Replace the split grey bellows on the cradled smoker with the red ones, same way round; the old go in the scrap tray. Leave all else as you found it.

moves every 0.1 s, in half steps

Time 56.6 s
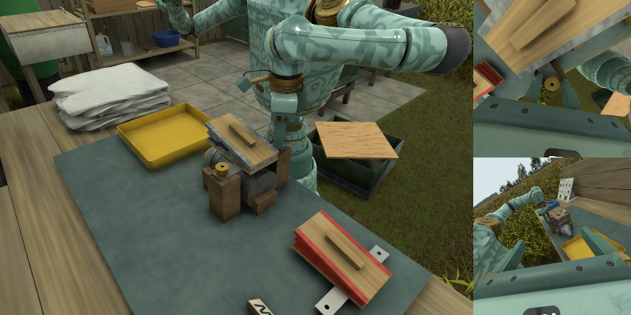C538 R464541493539522410408514464110e452581591 L526594390499600501523499597037e600542393

L500500500498618501500
L503498500500618500500
L503498500500620500500
L500500500498620501500
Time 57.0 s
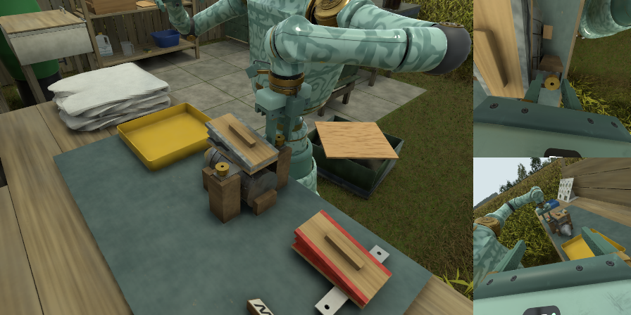C538 R464541493539522410408514464110e452581591 L527594390500600502590500544037e600542393

L500500500498620501500
L501500502498618501500
L501498502498618501500
L500498500498610501479
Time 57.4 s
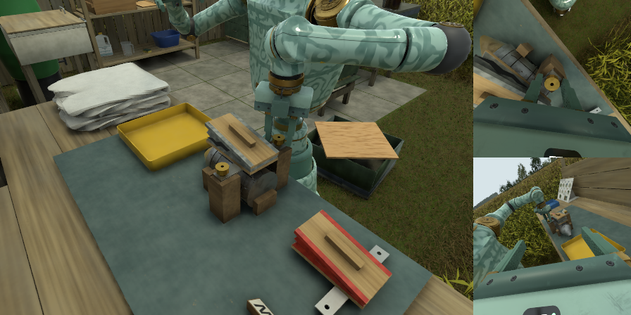C538 R463541493539522410408514464110e452581591 L527594390499600501591501458037e600542393

hold
L500500500500500500500
L500500500500444500500
L501500502502404499500
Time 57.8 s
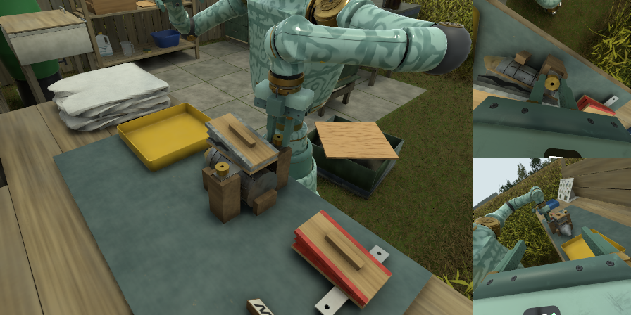C538 R464541493539522410408514464110e452581591 L527594390499600501587501451026e600542393

L501500502502386499500
L500500500502382499500
L500500500502382499500
L500500500502382499500
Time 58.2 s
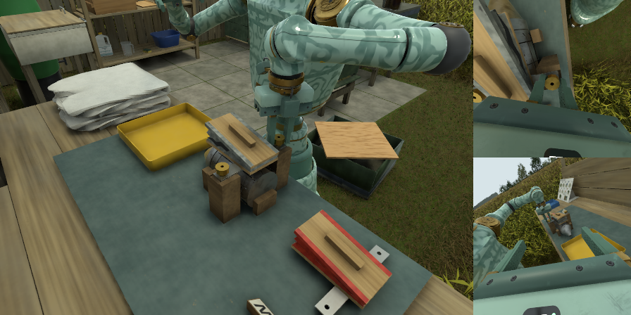C538 R464541493539522410408514464110e452581591 L527594390500600501594500534026e600542393

L500500500502382499500
L500500500502382499500
L500500500502382499500
L500500500502384499500
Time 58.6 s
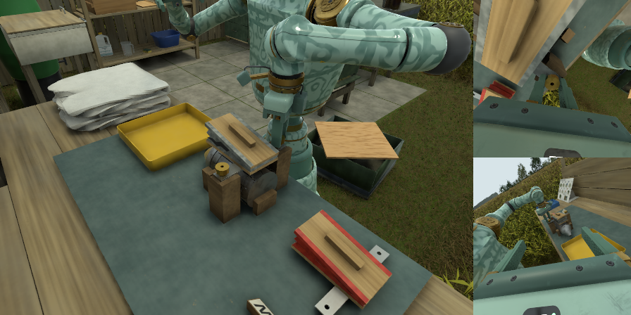C538 R464541494539522410408514464110e452581591 L527594390500600501534499594026e600542393

L500500500502384499500
L500500500502382499500
L500500500503382500500
L500500500503382500500
